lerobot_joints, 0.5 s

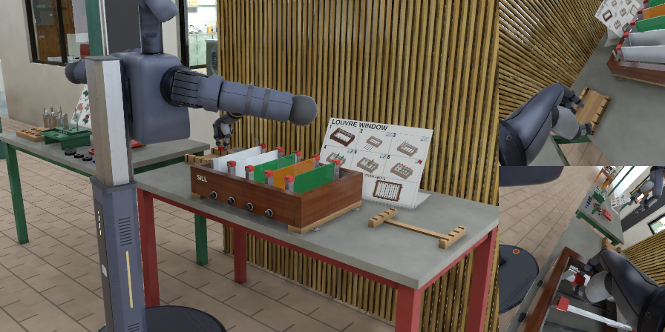R joints 76 38 -89 134 79 -55 -3, 299 -3 215, 0 -1 -100, -13 99 -1, 8, tips 15 31 124, 15 62 125, 7 45 63, -10 43 56, -22 42 51. L joints 94 115 -81 131 98 -64 -1, 340 419 328, 0 0 -100, -96 30 0, 20, tips 15 -22 124, 15 -72 126, 6 -44 74, -10 -40 66, -22 -40 59. Torso joints 724. Base. Camera -621 -1609 683, 52 81 -28, 84 -54 -1
{"right_j1.pos": 76.4, "right_j2.pos": 38.4, "right_j3.pos": -89.1, "right_j4.pos": 133.6, "right_j5.pos": 78.7, "right_j6.pos": -55.2, "right_j7.pos": -2.8, "right_grip.pos": 8, "right_thumb_x.pos": 15.4, "right_thumb_y.pos": 31.1, "right_thumb_z.pos": 124.0, "right_index_x.pos": 15.3, "right_index_y.pos": 62.2, "right_index_z.pos": 124.9, "right_middle_x.pos": 6.9, "right_middle_y.pos": 45.1, "right_middle_z.pos": 62.8, "right_ring_x.pos": -9.8, "right_ring_y.pos": 43.0, "right_ring_z.pos": 55.7, "right_little_x.pos": -21.9, "right_little_y.pos": 41.5, "right_little_z.pos": 50.9, "left_j1.pos": 94.1, "left_j2.pos": 115.3, "left_j3.pos": -80.8, "left_j4.pos": 131.4, "left_j5.pos": 97.5, "left_j6.pos": -63.7, "left_j7.pos": -0.6, "left_grip.pos": 21, "left_thumb_x.pos": 14.8, "left_thumb_y.pos": -22.2, "left_thumb_z.pos": 124.2, "left_index_x.pos": 15.3, "left_index_y.pos": -71.6, "left_index_z.pos": 125.7, "left_middle_x.pos": 6.2, "left_middle_y.pos": -43.7, "left_middle_z.pos": 74.3, "left_ring_x.pos": -9.5, "left_ring_y.pos": -40.0, "left_ring_z.pos": 65.7, "left_little_x.pos": -21.7, "left_little_y.pos": -39.6, "left_little_z.pos": 59.0, "t1.pos": 724.2, "forward.pos": 0.0, "left.pos": 0.0, "turn_left.pos": 0.0}

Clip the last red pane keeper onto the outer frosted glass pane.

{"right_j1.pos": 75.2, "right_j2.pos": 28.9, "right_j3.pos": -91.4, "right_j4.pos": 128.5, "right_j5.pos": 77.3, "right_j6.pos": -54.6, "right_j7.pos": -4.9, "right_grip.pos": 0, "right_thumb_x.pos": 19.3, "right_thumb_y.pos": 64.7, "right_thumb_z.pos": 108.1, "right_index_x.pos": 22.3, "right_index_y.pos": 28.6, "right_index_z.pos": 108.0, "right_middle_x.pos": 6.9, "right_middle_y.pos": 45.1, "right_middle_z.pos": 62.8, "right_ring_x.pos": -9.9, "right_ring_y.pos": 42.8, "right_ring_z.pos": 55.7, "right_little_x.pos": -21.5, "right_little_y.pos": 41.5, "right_little_z.pos": 50.9, "left_j1.pos": 94.2, "left_j2.pos": 115.3, "left_j3.pos": -80.6, "left_j4.pos": 131.4, "left_j5.pos": 97.7, "left_j6.pos": -63.9, "left_j7.pos": -0.7, "left_grip.pos": 21, "left_thumb_x.pos": 14.8, "left_thumb_y.pos": -22.2, "left_thumb_z.pos": 124.2, "left_index_x.pos": 15.2, "left_index_y.pos": -71.2, "left_index_z.pos": 125.7, "left_middle_x.pos": 6.0, "left_middle_y.pos": -43.1, "left_middle_z.pos": 73.9, "left_ring_x.pos": -9.6, "left_ring_y.pos": -39.9, "left_ring_z.pos": 65.7, "left_little_x.pos": -21.6, "left_little_y.pos": -39.6, "left_little_z.pos": 59.1, "t1.pos": 722.8, "forward.pos": 0.0, "left.pos": 0.0, "turn_left.pos": 0.0}
